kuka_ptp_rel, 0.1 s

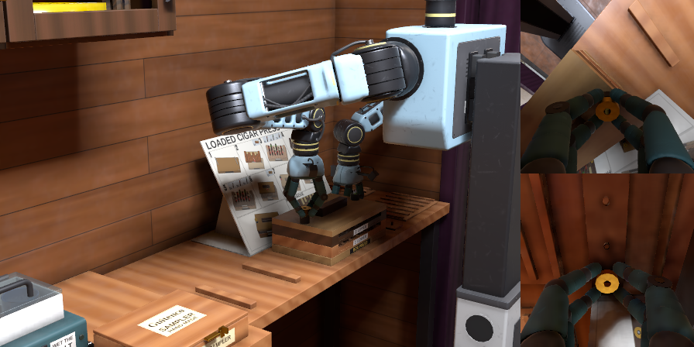R joints 73 56 -111 105 69 -59 -33, 401 -252 16, 0 0 -100, 1 100 0, 13, tips 19 -14 131, 19 15 131, -19 16 131, -19 -16 131. L joints 75 34 -101 121 -111 80 134, 334 67 113, 0 0 -100, 71 70 0, 6, tips 19 11 132, 19 -12 131, -19 -12 132, -19 13 131. Torso joints 862. Base. Camera -542 1417 617, 58 -78 -25, -80 -60 -1

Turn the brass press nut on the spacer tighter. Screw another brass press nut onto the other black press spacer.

R: GRIP(3.8)
R: SET_thumb({thumb_x 0.0, thumb_y 1.6, thumb_z 0.0})
R: SET_index({index_x 0.0, index_y -1.4, index_z 0.0})
R: SET_middle({middle_x 0.0, middle_y -1.1, middle_z 0.0})
R: SET_ring({ring_x 0.0, ring_y 1.1, ring_z 0.0})
L: GRIP(0.0)
L: SET_middle({middle_x 0.0, middle_y -1.3, middle_z -0.2})
L: SET_ring({ring_x 0.0, ring_y 1.0, ring_z -0.4})
